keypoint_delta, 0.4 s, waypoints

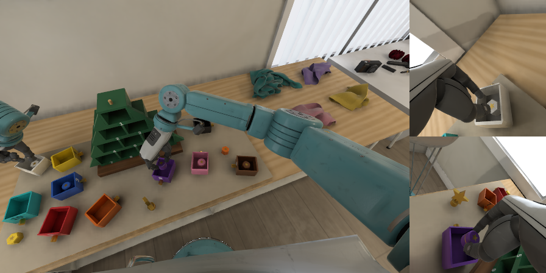R -139 464 234, 0 100 -1, -74 -1 -67, 12, tips 15 27 124, 15 64 125, 7 44 67. L -600 482 258, -3 100 -1, 98 4 21, 5, tips 15 -32 124, 16 -61 125, 6 -43 75. Base. Camera 1313, 0 81 59, 100 0 0

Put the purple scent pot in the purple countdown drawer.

R499503502491499493508500508t500502500i500498500m500500501 L500500500505500501496499499t500500499i500500500m499500500 B500500500
